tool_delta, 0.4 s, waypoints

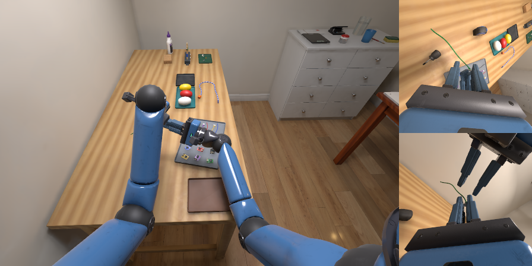R -126 503 543, -93 -19 31, 28 -91 31, 11. L -155 471 531, -14 81 57, 56 -41 72, 28. Camera 707, 0 72 70, 100 0 0

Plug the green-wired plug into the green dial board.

R507492504471507571497 L500500500500500500500
